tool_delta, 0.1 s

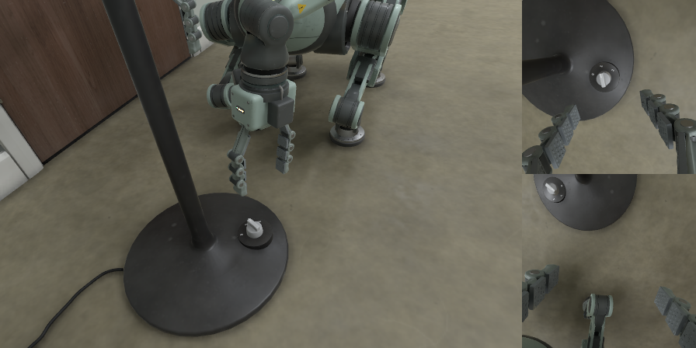R -196 209 607, 0 100 0, -91 0 41, 116. L -36 369 422, -12 99 -4, 76 12 64, 81. Camera 547, -7 66 75, 99 10 0

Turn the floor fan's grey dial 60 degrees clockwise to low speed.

R500500500 L494512471499501500500
